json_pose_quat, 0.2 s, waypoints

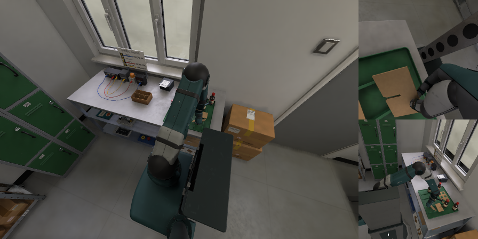R 11 -471 810, 28 -37 -89, -33 83 -45, 0, tips 15 46 122, 17 60 123, 6 45 63. Base. Head -72 54. Camera -37 103 1606, 18 -55 -81, -95 -32 0
{"arm": {"position": [0.011, -0.471, 0.810], "rotation": [0.101, -0.196, 0.951, -0.215], "gripper": 0.000, "thumb": [0.015, 0.046, 0.122], "index": [0.017, 0.060, 0.123], "middle": [0.006, 0.045, 0.063]}, "base": [0.000, 0.000, 0.000], "head": [-1.249, 0.949]}

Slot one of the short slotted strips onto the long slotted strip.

{"arm": {"position": [0.010, -0.468, 0.839], "rotation": [0.105, -0.209, 0.948, -0.218], "thumb": [0.015, 0.047, 0.122], "index": [0.017, 0.058, 0.123], "middle": [0.006, 0.045, 0.062]}}
